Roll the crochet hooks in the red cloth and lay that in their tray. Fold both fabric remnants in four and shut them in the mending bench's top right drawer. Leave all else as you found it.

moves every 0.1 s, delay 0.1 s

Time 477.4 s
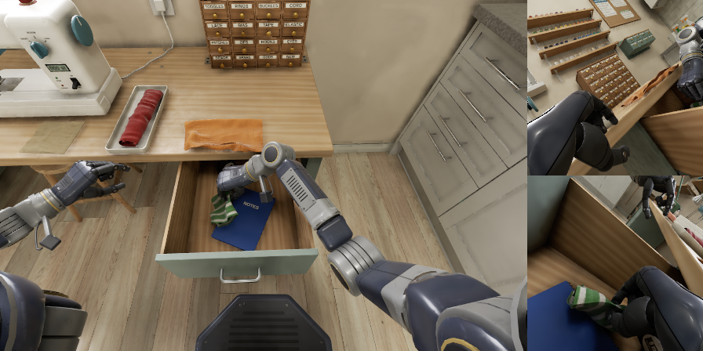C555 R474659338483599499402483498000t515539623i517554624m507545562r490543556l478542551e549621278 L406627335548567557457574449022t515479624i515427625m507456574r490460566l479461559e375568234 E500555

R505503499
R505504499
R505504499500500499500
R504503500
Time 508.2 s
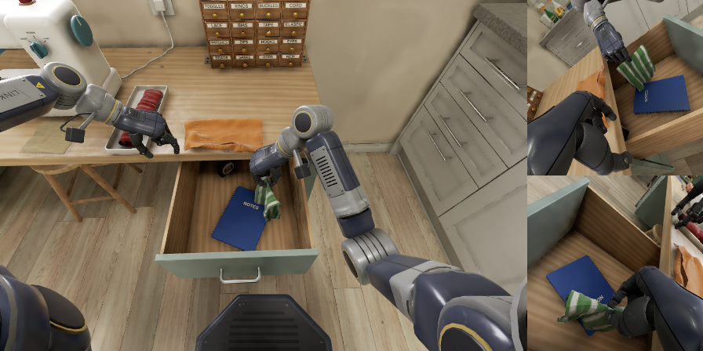C556 R506641336511599500401511501000t516539623i518554624m506545563r490543556l478542551e557624281 L435622348505600501401505484036t515488624i515418625m507456574r490460566l479461559e386546278 E500555

R506501499500499499500
R506501499
R506501500500500499500
R506502500
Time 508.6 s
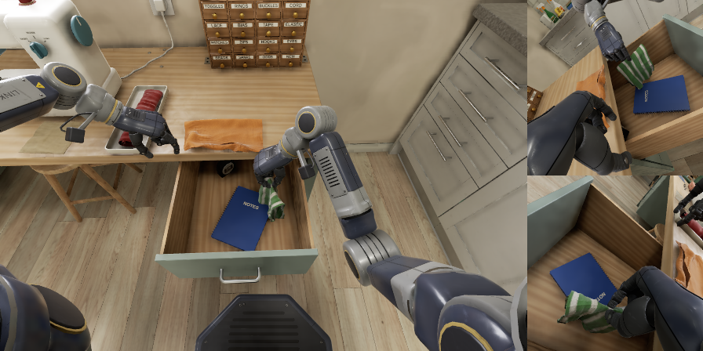C556 R508642337512599500401512500000t516539623i518554624m506545563r490543556l478542551e558624281 L435622348505600501401505484036t515488624i515418625m507456574r490460566l479461559e386546278 E500555

R506502499
R506501499500500499500
R506501500
R505502500500499499500
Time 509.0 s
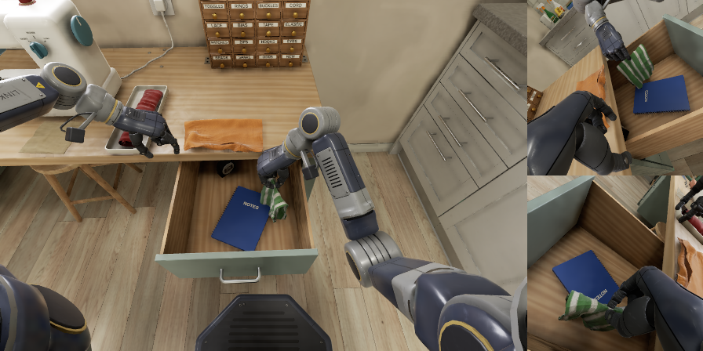C556 R510643337513599500401513501000t516539623i518554624m506545563r490543556l478542551e559625280 L435622348505600501401505484036t515488624i515418625m507456574r490460566l479461559e386546278 E500555

R505502499500499499500
R506502499
R506503500500500499500
R505503500500499498500
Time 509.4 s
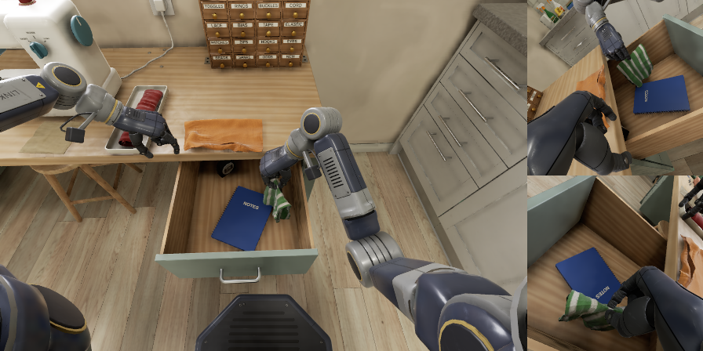C556 R512644337514599500401514500000t516539623i518554624m506545563r490543556l478542551e559625280 L435622348505600501401505484036t515488624i515418625m507456574r490460566l479461559e386546278 E500555

R504503499500499498500
R501504499500500498500
R498504499500500498500
R496503499501500498500
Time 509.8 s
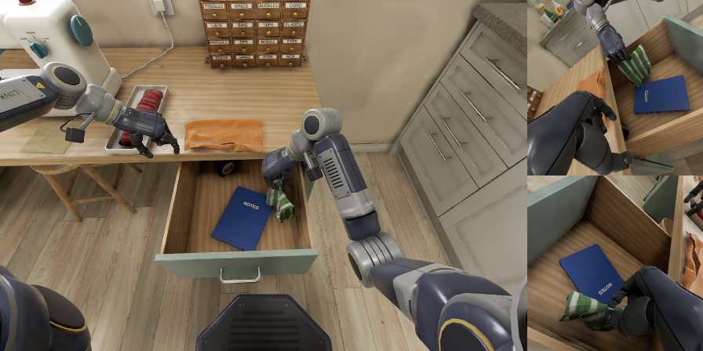C556 R514646337517599500401517499000t516539623i518554624m506545563r490543556l478542551e560625280 L435622348505600501401505484036t515488624i515418625m507456574r490460566l479461559e386546278 E500555

R495501499
R495501499500500499500
R495501500
R495501500500500499500
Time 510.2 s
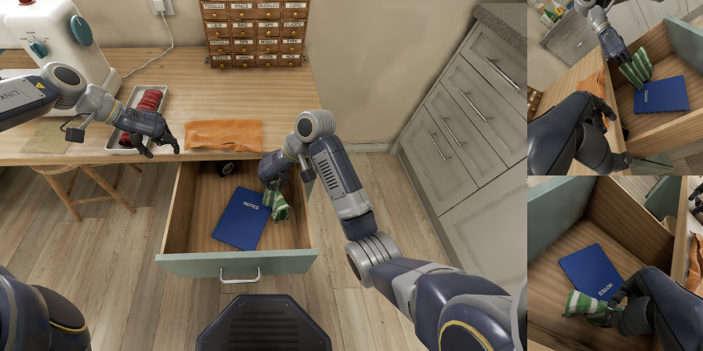C556 R512647337519598500402519499000t516539623i518554624m506545563r490543556l478542551e559625280 L435622348505600501401505484036t515488624i515418625m507456574r490460566l479461559e386546278 E500555

R495500499
R495500499
R495501499500500499500
R495501499
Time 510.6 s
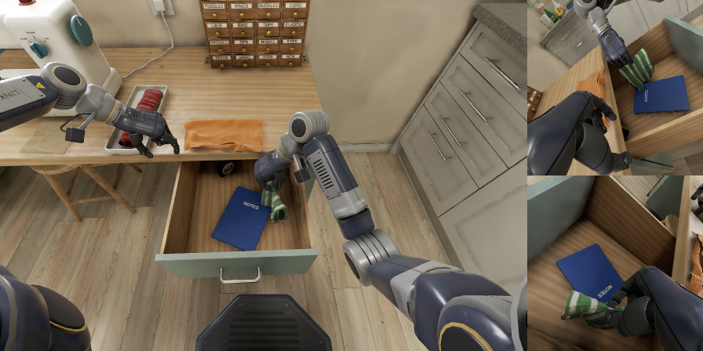C556 R509648337520598500402520499000t516539623i518554624m506545563r490543556l478542551e558624281 L435622348505600501401505484036t515488624i515418625m507456574r490460566l479461559e386546278 E500555

R495500499
R495500499
R495500499500500499500
R495500500
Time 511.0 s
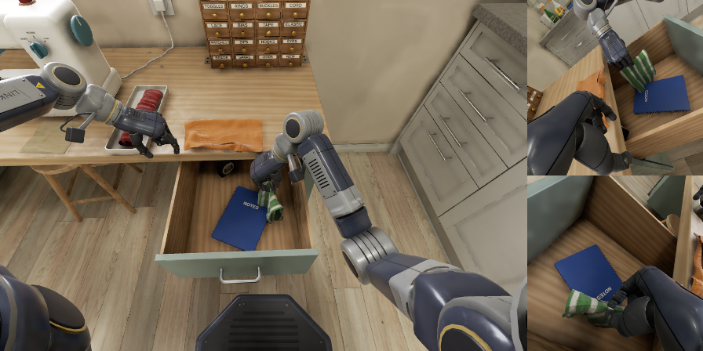C556 R507648337521598500402521499000t516539623i518554624m506545563r490543556l478542551e557624281 L435622348505600501401505484036t515488624i515418625m507456574r490460566l479461559e386546278 E500555

R495500500
R495500499
R495500499
R495500499501500499500
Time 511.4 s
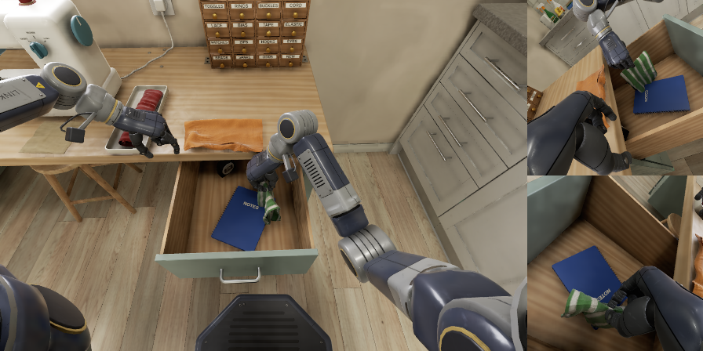C556 R504648337522597500403522499000t516539623i518554624m506545563r490543556l478542551e556623282 L435622348505600501401505484036t515488624i515418625m507456574r490460566l479461559e386546278 E500555

R495500499
R495500499
R495500500
R495499500
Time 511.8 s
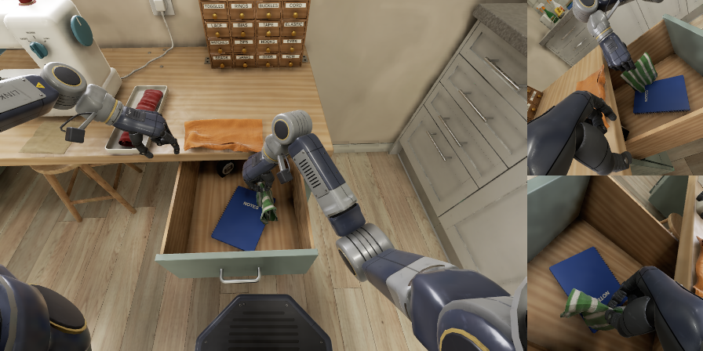C556 R502649337523597500403523499000t516539623i518554624m506545563r490543556l478542551e555623283 L435622348505600501401505484036t515488624i515418625m507456574r490460566l479461559e386546278 E500555

R495499499500500500500
R495500499
R495500499500500499500
R495500499
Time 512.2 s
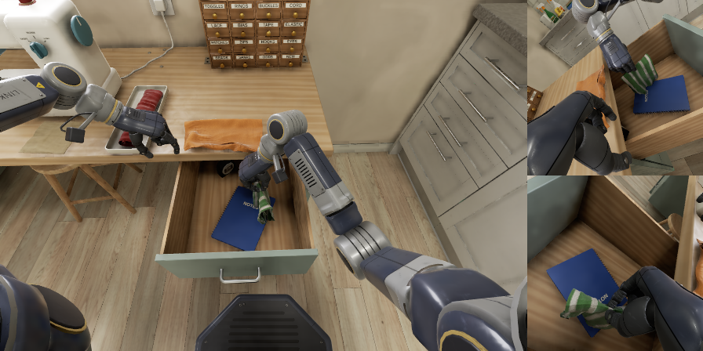C556 R499649337524597500403524499000t516539623i518554624m506545563r490543556l478542551e553622284 L435622348505600501401505484036t515488624i515418625m507456574r490460566l479461559e386546278 E500555

R495500499
R495499499
R495499499
R495500499
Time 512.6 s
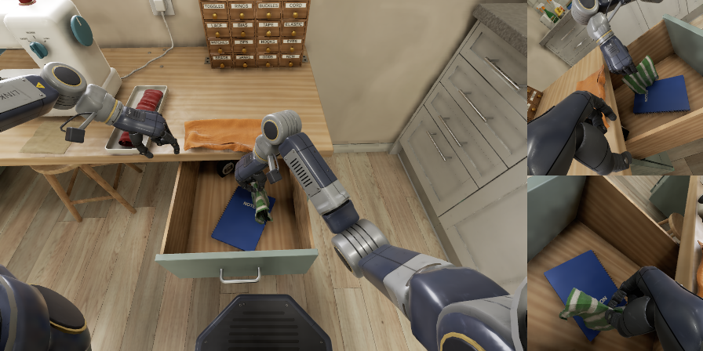C556 R497649337525597500403525499000t516539623i518554624m506545563r490543556l478542551e552622285 L435622348505600501401505484036t515488624i515418625m507456574r490460566l479461559e386546278 E500555

R495500499500500499500
R495500500
R495500500
R495500499
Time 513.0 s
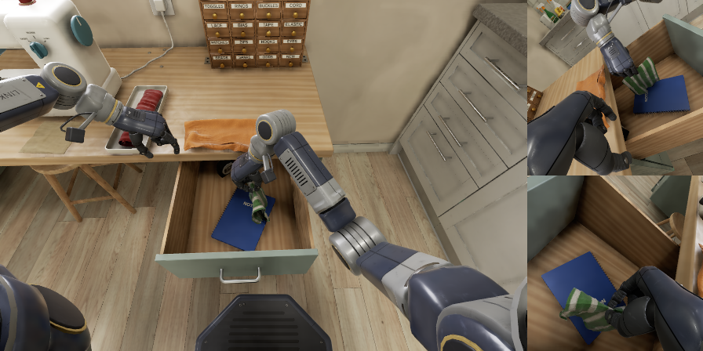C556 R494649337526597500403526499000t516539623i518554624m506545563r490543556l478542551e551621286 L435622348505600501401505484036t515488624i515418625m507456574r490460566l479461559e386546278 E500555

R495500499
R495500499
R495500499
R495500499
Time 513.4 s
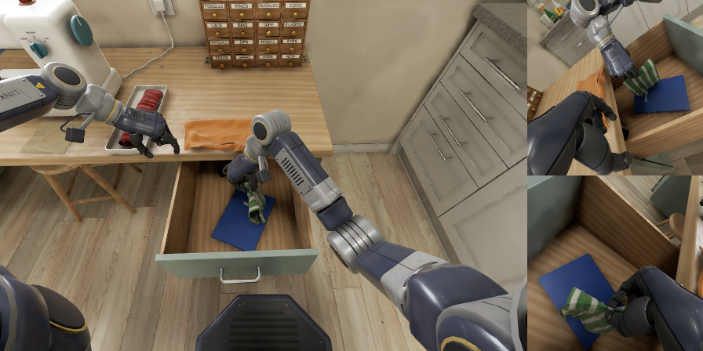C556 R492649337525597500403525499000t516539623i518554624m506545563r490543556l478542551e550620286 L435622348505600501401505484036t515488624i515418625m507456574r490460566l479461559e386546278 E500555

R495500499
R495500499
R495501499
R495501500
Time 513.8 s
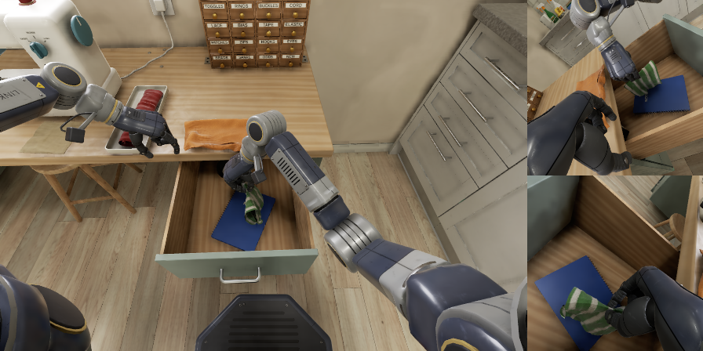C556 R489650337526597500403526499000t516539623i518554624m506545563r490543556l478542551e549620287 L435622348505600501401505484036t515488624i515418625m507456574r490460566l479461559e386546278 E500555

R495500500
R496500499
R496501499
R495501499
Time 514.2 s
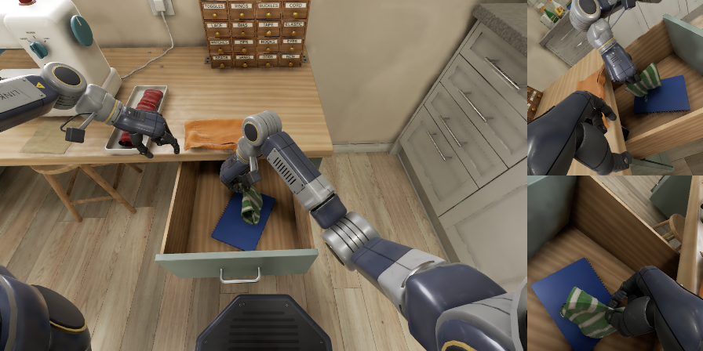C556 R487650337525597500403525499000t516539623i518554624m506545563r490543556l478542551e547619287 L435622348505600501401505484036t515488624i515418625m507456574r490460566l479461559e386546278 E500555

R495500499
R495500499
R495501499
R495501499
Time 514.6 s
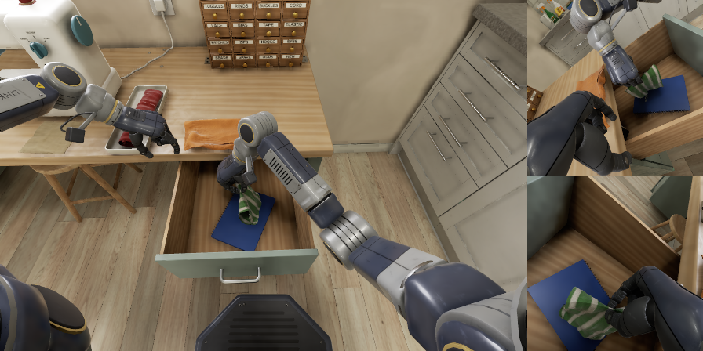C556 R485651337525597500403525499000t516539623i518554624m506545563r490543556l478542551e546619288 L435622348505600501401505484036t515488624i515418625m507456574r490460566l479461559e386546278 E500555

R496501499
R496501499
R495501500
R495501500
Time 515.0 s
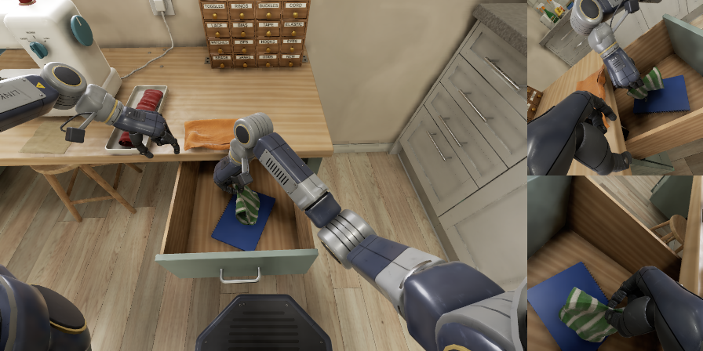C556 R482652337526597500403526499000t516539623i518554624m506545563r490543556l478542551e545618288 L435622348505600501401505484036t515488624i515418625m507456574r490460566l479461559e386546278 E500555

R496501499
R496502499
R495502499
R495501499500500501500
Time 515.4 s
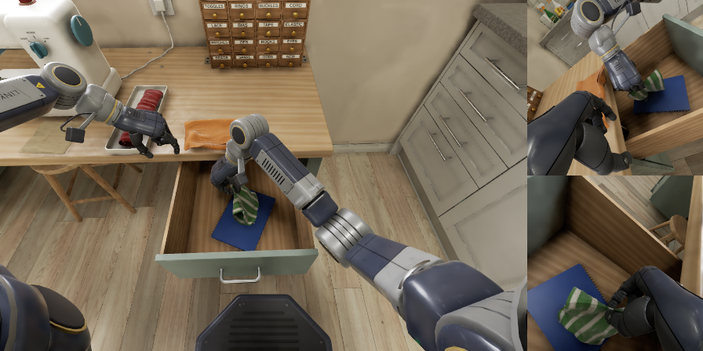C556 R480653337525597500403525499000t516539623i518554624m506545563r490543556l478542551e544618288 L435622348505600501401505484036t515488624i515418625m507456574r490460566l479461559e386546278 E500555

R496501500
R496502500
R496503499
R496503499500500501500
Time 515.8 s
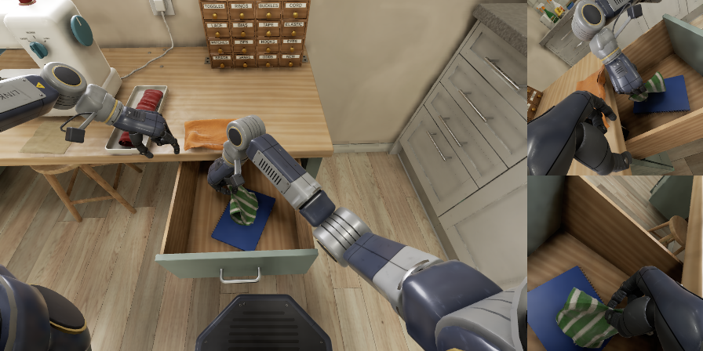C556 R478654337525597500403525499000t516539623i518554624m506545563r490543556l478542551e543617289 L435622348505600501401505484036t515488624i515418625m507456574r490460566l479461559e386546278 E500555

R496502499
R496502499
R497502499
R497503499500500501500
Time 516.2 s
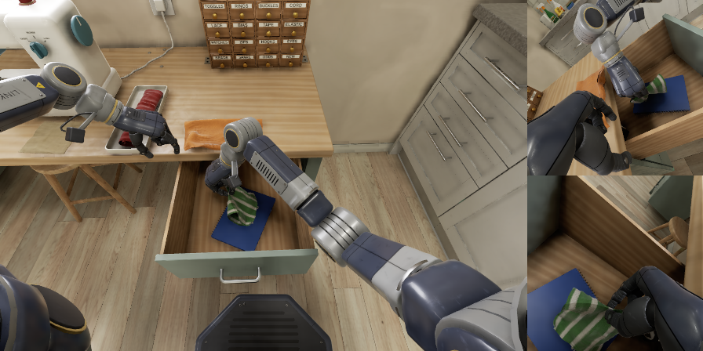C556 R475655337524597500403524499000t516539623i518554624m506545563r490543556l478542551e542617289 L435622348505600501401505484036t515488624i515418625m507456574r490460566l479461559e386546278 E500555

R496503499
R496503499
R496502499
R497503499501500501500
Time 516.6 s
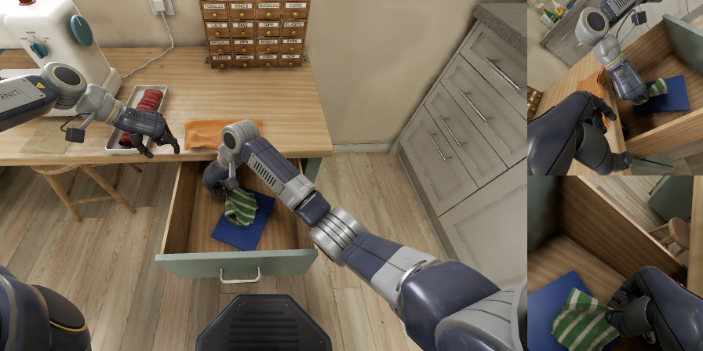C556 R474656337523597500403523499000t516539623i518554624m506545563r490543556l478542551e541617289 L435622348505600501401505484036t515488624i515418625m507456574r490460566l479461559e386546278 E500555

R497503500
R497503499500500501500
R496503499
R496503499500500501500
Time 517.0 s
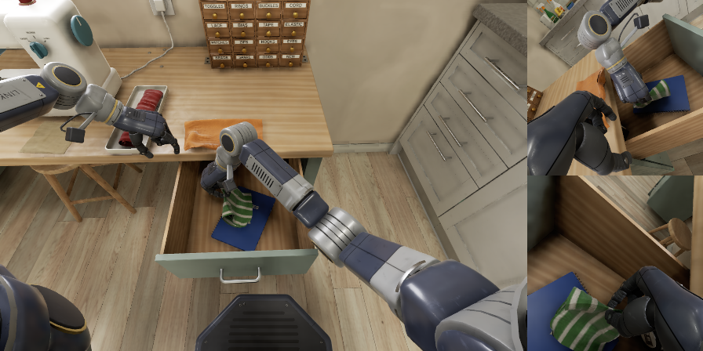C556 R472658337522598500402522499000t516539623i518554624m506545563r490543556l478542551e540617288 L435622348505600501401505484036t515488624i515418625m507456574r490460566l479461559e386546278 E500555

R497503500
R497503499500500501500
R497503499
R497503499500500501500
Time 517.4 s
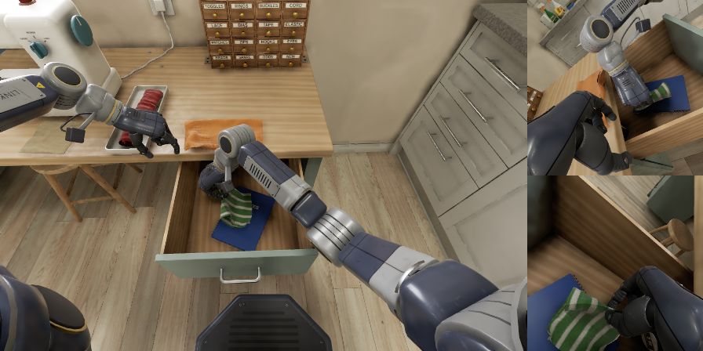C555 R468655338521598500402521499000t516539623i518554624m506545563r490543556l478542551e538612289 L434617349505600501402505483036t515488624i515418625m507456574r490460566l479461559e385541278 E500555

R497503500
R497503499501500502500
R497503499
R497504499500500501500
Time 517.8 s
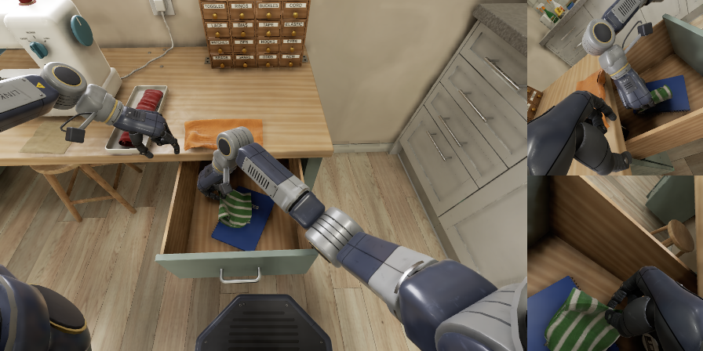C555 R466657338520598500402520499000t516539623i518554624m506545563r490543556l478542551e537612289 L434617349505600501402505483036t515488624i515418625m507456574r490460566l479461559e385541278 E500555

R497504499
R497503499500500501500
R497503500
R498504499500500501500
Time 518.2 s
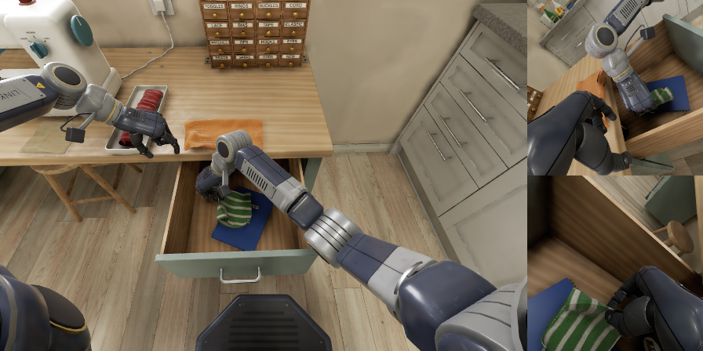C555 R465658338519598500402519499000t516539623i518554624m506545563r490543556l478542551e536612288 L434617349505600501402505483036t515488624i515418625m507456574r490460566l479461559e385541278 E500555

R498504499500500501500
R497504499500500501500
R497504500
R498504500500500501500
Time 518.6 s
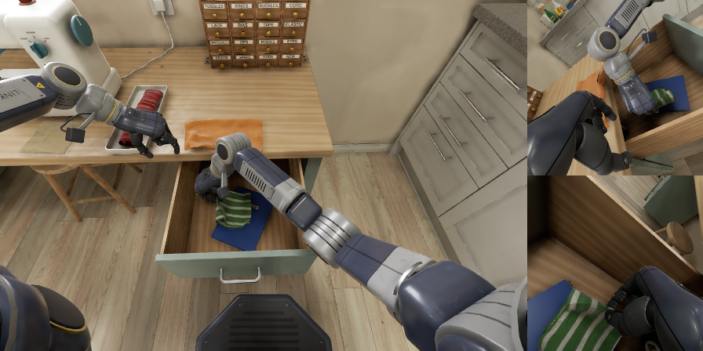C556 R465666337517598500402517499000t516539623i518554624m506545563r490543556l478542551e537616288 L435622348505600501401505484036t515488624i515418625m507456574r490460566l479461559e387546278 E500555

R499504499
R499504499501500501500
R498504499501500501500
R498504499500500501500
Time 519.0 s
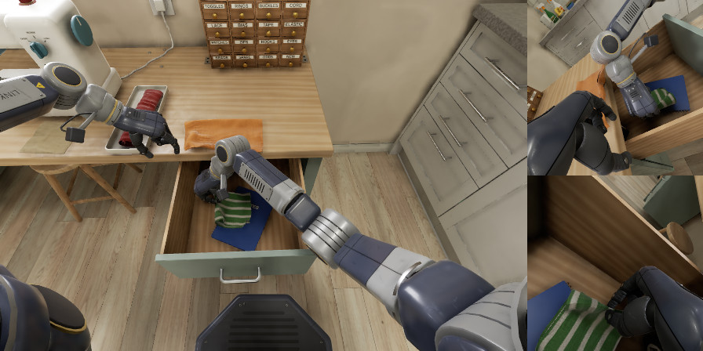C555 R462663338516599500401516499000t516539623i518554624m506545563r490543556l478542551e535612288 L434617349505600501402505483036t515488624i515418625m507456574r490460566l479461559e385541278 E500555

R498504499
R498504499500500501500
R498504499
R498504499500500501500
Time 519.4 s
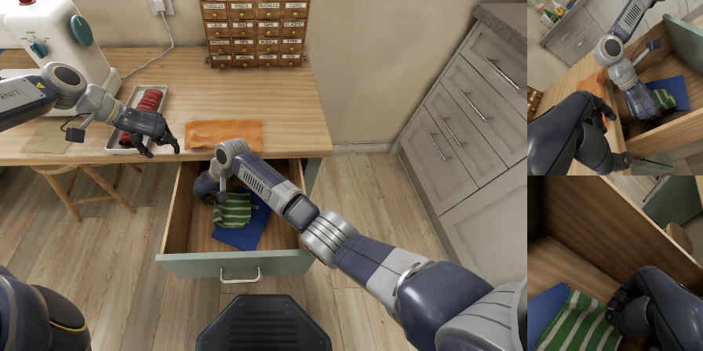C555 R461665338515599500401515499000t516539623i518554624m506545563r490543556l478542551e534611288 L434617349505600501402505483036t515488624i515418625m507456574r490460566l479461559e385541278 E500555

R498504499
R499505499500500501500
R499505500
R499504500500500501500
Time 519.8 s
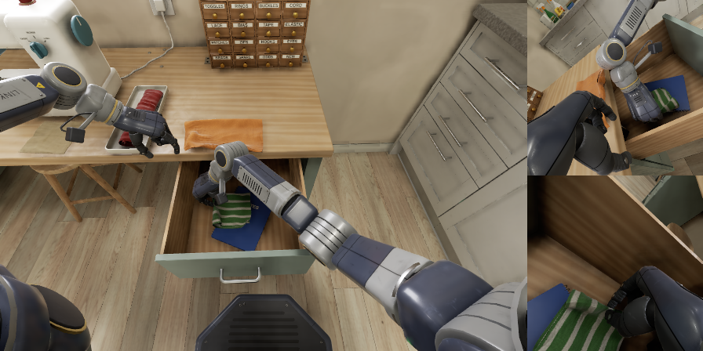C555 R460667338514599500401514499000t516539623i518554624m506545563r490543556l478542551e534611288 L434617349505600501402505483036t515488624i515418625m507456574r490460566l479461559e385541278 E500555

R499504499
R499504499
R499504499501500501500
R498504499
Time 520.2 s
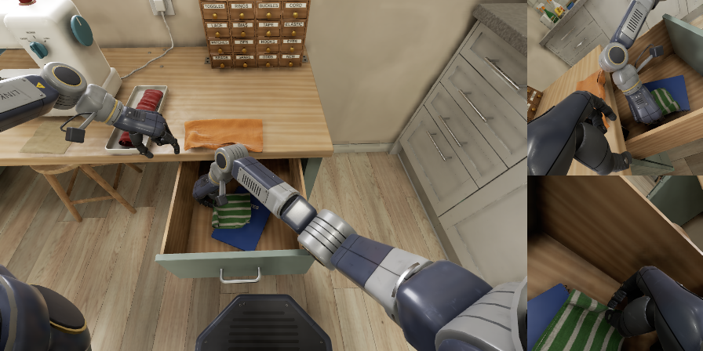C555 R459670338513599500401513499000t516539623i518554624m506545563r490543556l478542551e533611288 L434617349505600501402505483036t515488624i515418625m507456574r490460566l479461559e385541278 E500555

R499505499500500501500
R499505499
R499505500500500501500
R499504500
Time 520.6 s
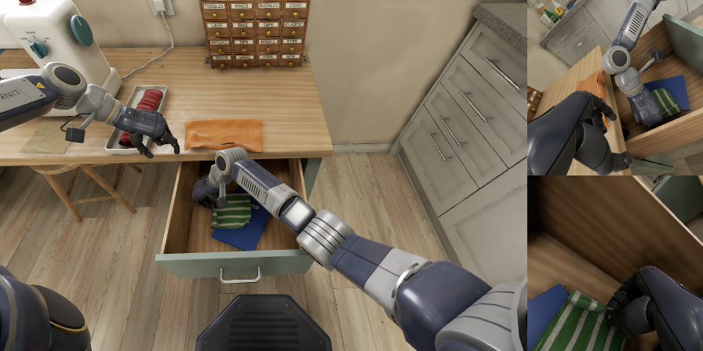C555 R458672338512599500401512499000t516539623i518554624m506545563r490543556l478542551e532611287 L434617349505600501402505483036t515488624i515418625m507456574r490460566l479461559e385541278 E500555

R500504499500500501500
R500505499
R500505499
R499504499
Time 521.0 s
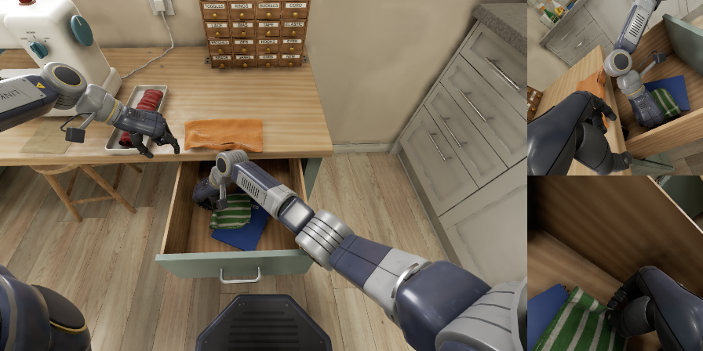C555 R458674338511599500401511499000t516539623i518554624m506545563r490543556l478542551e532611287 L434617349505600501402505483036t515488624i515418625m507456574r490460566l479461559e385541278 E500555

R500503499500500501500
R500500499
hold
hold
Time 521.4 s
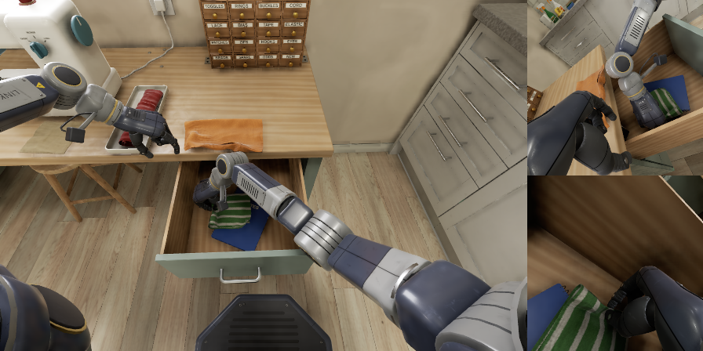C555 R457676338510599500401510499000t516539623i518554624m506545563r490543556l478542551e531611287 L434617349505600501402505483036t515488624i515418625m507456574r490460566l479461559e385541278 E500555

hold
R500499499501500501500t501515495i501485494
Rt500510496i500490496m500499503r500499502l500499501
R500498500500499501500t500500499i499500499m500500505r500497504l501498505
R500498500500499501500t500493501i499508501m500498508r500498508l501497506
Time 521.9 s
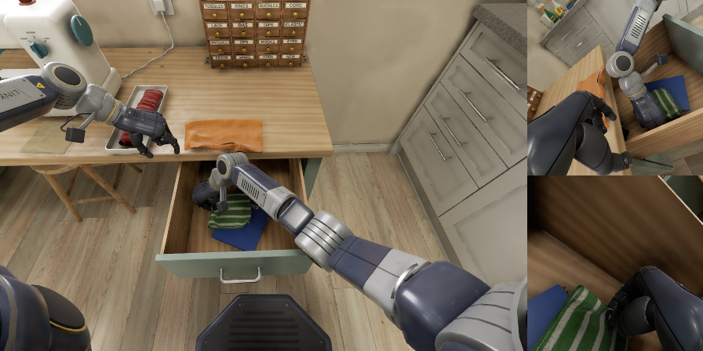C555 R457676338509600500400509499000t515538623i516554624m506544564r490542557l478541551e532611287 L434617349505600501402505483036t515488624i515418625m507456574r490460566l479461559e385541278 E500555

R500498499500500501500m500499508r500499505l501498507
Rt500490501i499511501
R501499499500500502500t500494500i499506500r500500502
Rm500501502r500500502
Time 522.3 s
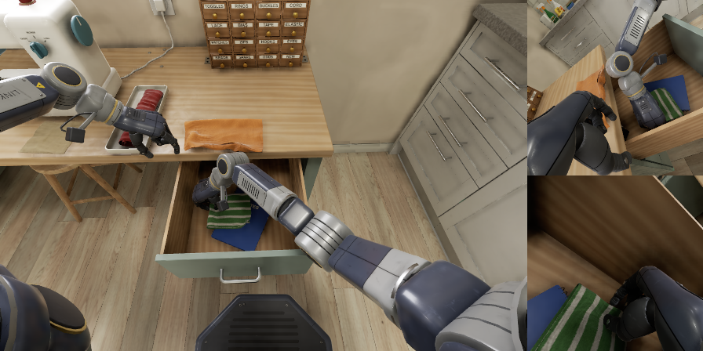C555 R457675338508600500400508498009t515530624i516564625m506543573r490541563l479539559e532611287 L434617349505600501402505483036t515488624i515418625m507456574r490460566l479461559e385541278 E500555

Rr500500502
Rm500500501r500500502
R500499499
hold
hold
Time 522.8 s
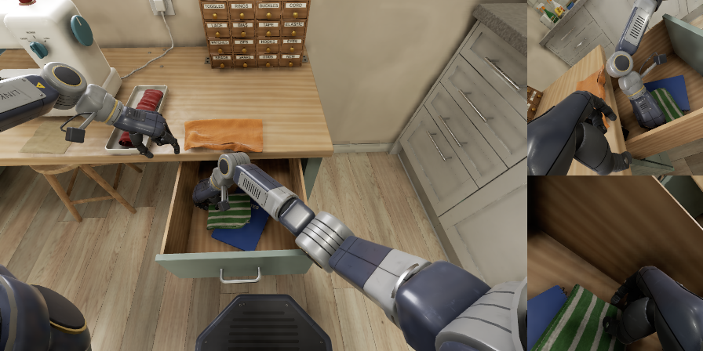C555 R456675338507600500400507498012t515528624i515566625m507544575r490540566l479539559e532612287 L434617349505600501402505483036t515488624i515418625m507456574r490460566l479461559e385541278 E500555

R501498500
R500497500
R499495499
R499494499
R499493499
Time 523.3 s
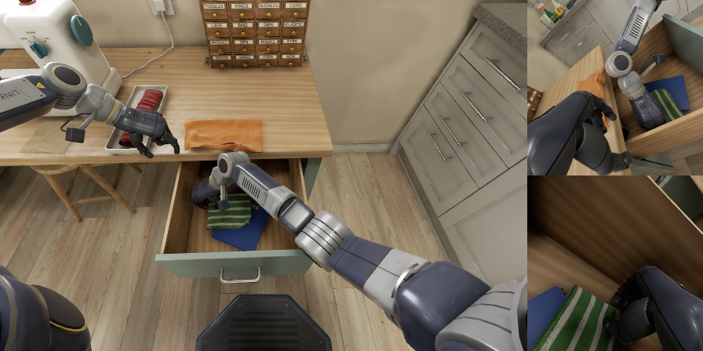C555 R456674338507600500400507498012t515528624i515566625m507543575r490541566l479539559e532611287 L434617349505600501402505483036t515488624i515418625m507456574r490460566l479461559e385541278 E500555

R500491500501501501500
R500490499
R501490499
R503489499
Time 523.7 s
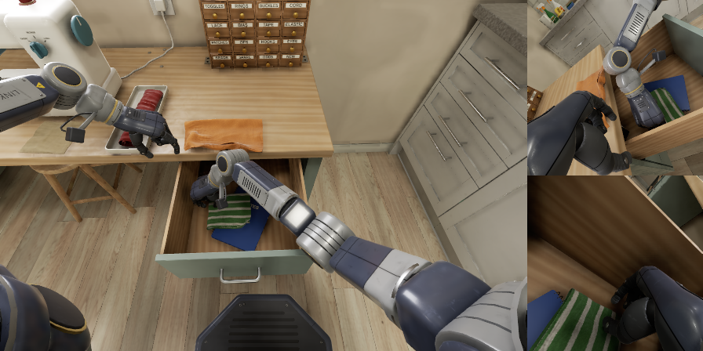C555 R456671338506600501400506499012t515528624i515566625m507543575r490541566l479539559e533612286 L434617349505600501402505483036t515488624i515418625m507456574r490460566l479461559e385541278 E500555

R505487499
R509486498
R513484498500501501500
R518484498
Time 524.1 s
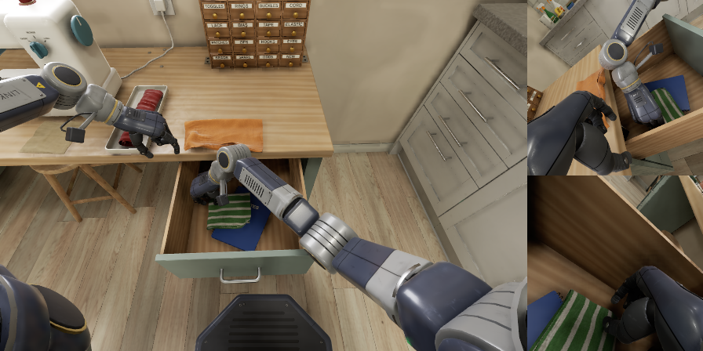C555 R457666338506600501400506499012t515528624i515566625m507543575r490541566l479539559e535613286 L434617349505600501402505483036t515488624i515418625m507456574r490460566l479461559e385541278 E500555

R521485497
R522486497
R523488497
R523491497499502499500
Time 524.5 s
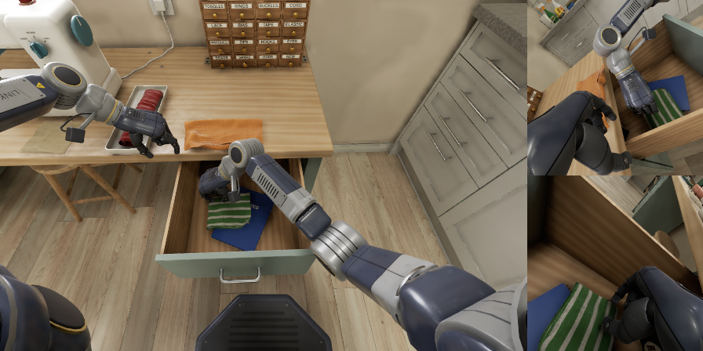C556 R467664337505600501400505500012t515528624i515566625m507543575r490541566l479539559e542622283 L435622348505600501401505484036t515488624i515418625m507456574r490460566l479461559e386546278 E500555

R523492497499503499500
R525493497500503499500
R528493497
R530494496500502500500
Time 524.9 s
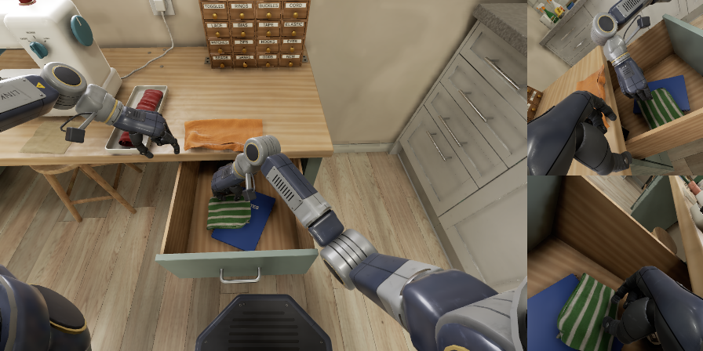C556 R478661336506600500400506504012t515528624i515566625m507543575r490541566l479539559e547625279 L435622348505600501401505484036t515488624i515418625m507456574r490460566l479461559e386546278 E500555

R532495496500503499500
R534495497500503499500
R534496497499503499500
R532497496
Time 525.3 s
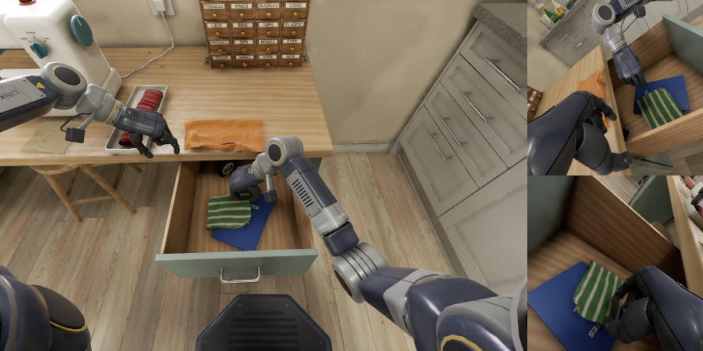C556 R491659334506600500401506508012t515528624i515566625m507543575r490541566l479539559e553628274 L435622348505600501401505484036t515488624i515418625m507456574r490460566l479461559e386546278 E500555

R529498496500502500500
R523499497
R516499498500501499500
R508499499
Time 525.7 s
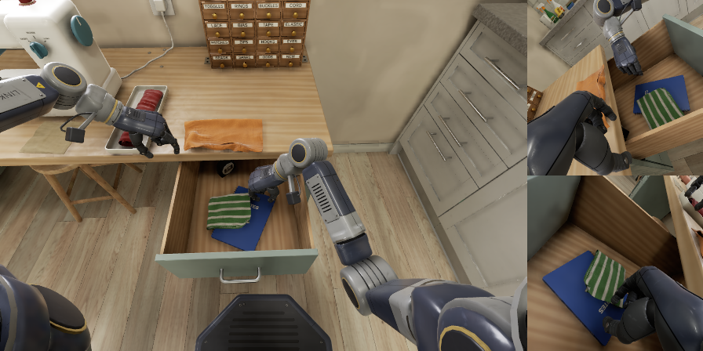C556 R503658333506600500401506511012t515528624i515566625m507543575r490541566l479539559e556631268 L435622348505600501401505484036t515488624i515418625m507456574r490460566l479461559e386546278 E500555

R503500499
hold
hold
R502493500500501501500 L502498500
